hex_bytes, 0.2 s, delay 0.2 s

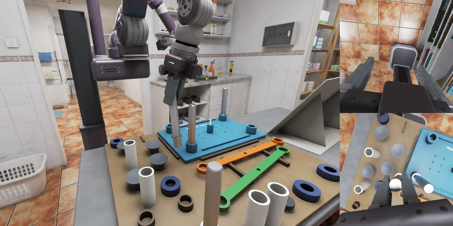R 3 111 451, -25 95 16, 56 1 83, 24. L 38 55 1195, 0 100 0, 43 0 -90, 94. Base. Camera 1192, -1 32 95, 100 2 0

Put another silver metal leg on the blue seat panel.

96E9E68627928868E1FFF8037FC802800800800000800800800
